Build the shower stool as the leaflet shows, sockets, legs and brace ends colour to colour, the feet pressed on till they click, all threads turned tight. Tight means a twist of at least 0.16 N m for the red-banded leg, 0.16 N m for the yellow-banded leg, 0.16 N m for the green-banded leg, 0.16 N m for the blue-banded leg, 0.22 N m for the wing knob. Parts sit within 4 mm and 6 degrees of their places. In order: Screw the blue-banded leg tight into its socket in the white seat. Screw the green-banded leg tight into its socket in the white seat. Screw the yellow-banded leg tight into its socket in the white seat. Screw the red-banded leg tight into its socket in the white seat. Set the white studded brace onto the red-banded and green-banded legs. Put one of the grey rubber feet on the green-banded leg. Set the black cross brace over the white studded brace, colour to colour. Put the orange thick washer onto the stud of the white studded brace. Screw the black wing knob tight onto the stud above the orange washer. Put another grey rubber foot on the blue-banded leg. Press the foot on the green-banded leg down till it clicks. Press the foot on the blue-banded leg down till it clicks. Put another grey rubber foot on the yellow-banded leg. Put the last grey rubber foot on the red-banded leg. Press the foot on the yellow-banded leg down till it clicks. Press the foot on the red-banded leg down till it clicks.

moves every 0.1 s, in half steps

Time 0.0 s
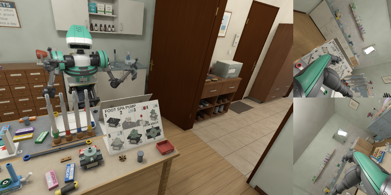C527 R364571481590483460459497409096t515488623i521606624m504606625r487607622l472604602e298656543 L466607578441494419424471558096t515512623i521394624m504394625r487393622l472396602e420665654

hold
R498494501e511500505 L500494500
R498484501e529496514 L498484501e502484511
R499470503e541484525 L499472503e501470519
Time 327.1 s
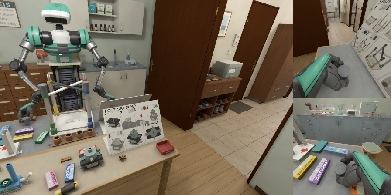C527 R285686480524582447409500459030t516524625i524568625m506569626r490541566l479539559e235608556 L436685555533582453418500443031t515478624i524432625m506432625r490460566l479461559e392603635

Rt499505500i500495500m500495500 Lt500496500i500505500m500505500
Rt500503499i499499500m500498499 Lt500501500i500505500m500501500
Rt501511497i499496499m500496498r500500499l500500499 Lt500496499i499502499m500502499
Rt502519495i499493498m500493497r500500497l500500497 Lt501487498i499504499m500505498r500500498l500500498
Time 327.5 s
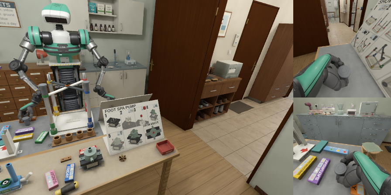C527 R285686480524582447409500459026t515526624i524567625m506567625r491541565l479539559e235608556 L436685555533582453418500443028t515477624i524434625m506434625r490460566l479461559e392603635

Rt502520494i499491497m500491496 Lt502479495i499506498m500508497r500500497
Rt502520494i499490497m499489496r499500497l501500497 Li499508498m500509497r500500497l501500497
R500496500r499500497 L500496500t501481494i499511497m499511496r500500497
R500480500t501518495l501501498e492490491 L500480500t501482495r500500497l501499498
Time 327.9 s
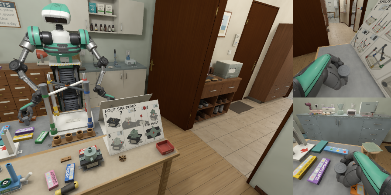C527 R285686480524582447409500459022t516528624i524565625m506565625r490540561l479539555e235608556 L436685555533582453418500443023t516473624i524435625m506435625r490460562l479461556e392603635

R500460500m500491497r500501497l500500498e479484487 L500462500r500500497l500500498
R500438500 L500440500r500500497l500500498
R504424502500498500500r500501497l500500498 L497424499500504500500
R510406508499494503500 L488408496501508502500t501482495m500508497r500499497l500499498e540466531
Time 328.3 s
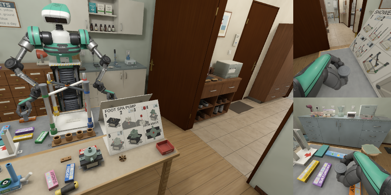C527 R286672480524582448409500458021t515529624i524565625m506565625r490541558l479540553e229604553 L435671555532582453417500444021t516473624i524437625m506437625r490460559l479460554e397600640

R517396515500490507500 L478400493503512501500e539462529
R524390518498486508500r500501498l500501499 L469394490503514501500e534462525
R526392521497486507500 L466394489503516501500t500482495r499499499l500499499e529466521
R529392521497486507500 L462394487503516501500e526466516
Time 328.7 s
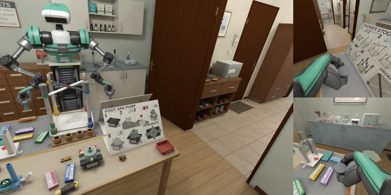C527 R291650484525582449414495450021t515529624i524564625m506565625r490542556l478541551e223598550 L429650553526583451412501453021t515473624i524437625m506437625r490459557l478459552e404593645

R531394525497486507500r500501500l500501499 L459398486503516501500
R534394525497484507500e498474479 L458396485501516502500r500498499l500499499
R533396528496486505500e503474479 L457398483501516502500
R533394528496486505500 L456398484501516502500
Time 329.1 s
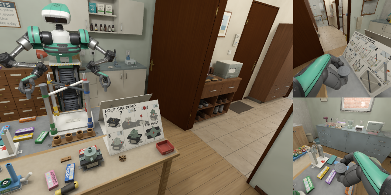C527 R298628490526582450420490441021t515529624i524564625m506565625r490543556l478541551e223593546 L420629550520584450407500463021t515472624i524437625m506437625r490457556l478458551e408587646

R537396530498484504500 L452400482501518502500
R540398531498484504500 L450402483500518500500
R541400532499484503500e526480475 L447402483500518500500e508476476
R542402534498482501500e528478474 L444404482500518500500e506474469
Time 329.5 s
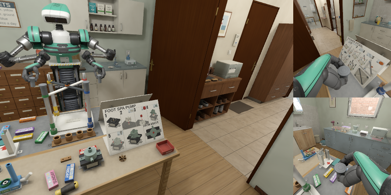C527 R306607496530583452427488432021t515529624i524564625m506565625r490543556l478541551e227590542 L409609546514584448403500475021t515472624i524437625m506437625r490457556l478458551e410582643

R543402536500480500500e531470472 L443406480500518500500e503476464
R547404538502476499500e528436459 L441408480498518501500e499478460
R548408540503474498500e520414455 L437410478498520501500
R548422540506472494500e515432468 L431418477498526501500
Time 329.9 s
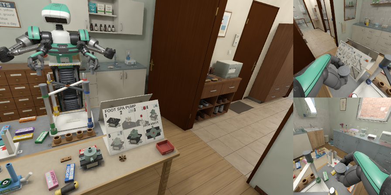C527 R316588504538583459440489421021t515529624i524564625m506565625r490543556l478541551e232578535 L396590542506584446401500489021t515472624i524437625m506437625r490457556l478458551e410577635

R548440540509468492500e512466485 L428428476497528499500
R538472532512470489500 L433458480496528501500
R525502522513474487500 L446490484496526501500
R511520509 L469516490496516501500
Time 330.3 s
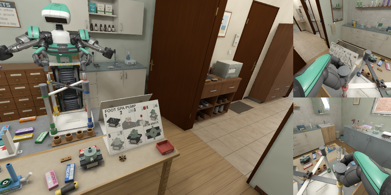C527 R324584511551582474456500410021t515529624i524564625m506565625r490543556l478541551e233575533 L383584538495583444400500508021t515472624i524437625m506437625r490457556l478458551e408575629

R504524502502494496500 L488522496
R501518502 L498516501500502500500
hold
R500500500
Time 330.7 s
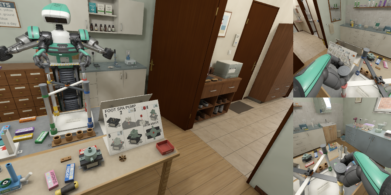C527 R324587511552581475457500410021t515529624i524564625m506565625r490543556l478541551e231576534 L382586538495582444400500510021t515472624i524437625m506437625r490457556l478458551e408577630

hold
L500500500
R500504500 L500506500497500499500
R502510499499500498500 L500512500496500501500
R503516501 L499514503496500501500
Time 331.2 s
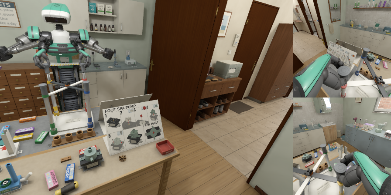C527 R324588510553581475457500410021t515529624i524564625m506565625r490543556l478541551e230577534 L382588538495582442400500510021t515472624i524437625m506437625r490457556l478458551e408578631

R501518502 L499516503497500499500
R498520501 L498520501
R498522501 L500524500
R500524500 L500526500
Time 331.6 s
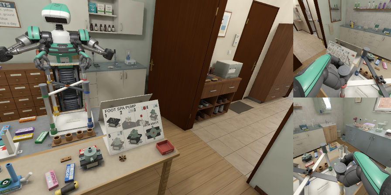C527 R324591511553581474457500410021t516529624i524564625m506565625r490543556l478541551e229578535 L382590538495581441400501509021t516472624i524437625m506437625r490457556l478458551e408579632

R502526499 L499528498
R503526498 L501526497503500501500
L501524494
hold
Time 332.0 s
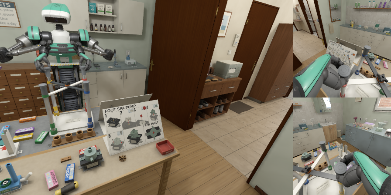C527 R324595511553581475457500410024t516527624i524566625m506566625r490543556l478541551e229579536 L382594538495581441400501509024t516474624i524435625m506436625r490457556l478458551e408581633

hold
R499514503 L499508503
R501532502e493504504 L501522502
R500542500 L502532499
